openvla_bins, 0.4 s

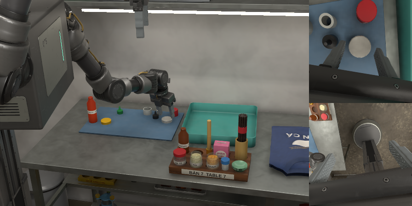R -33 -210 1274, 5 91 42, -8 42 -90, 110. L 55 50 2147, 20 78 60, 80 22 -56, 60. Base. Camera 1004, -5 -90 -42

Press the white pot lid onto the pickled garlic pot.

128 128 128 128 128 128 255 129 143 134 128 128 128 138 128 128 128
